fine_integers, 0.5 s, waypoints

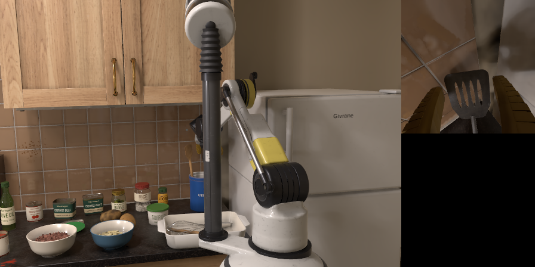R 649 625 244, 74 27 -62, 33 -94 -3, 86. Camera -989 -427 625, 82 55 -15, 56 -83 -2
64932,62509,24406,-26484,-4296,-12810,8620

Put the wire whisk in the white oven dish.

65160,62531,23657,-26619,-4094,-12063,8595
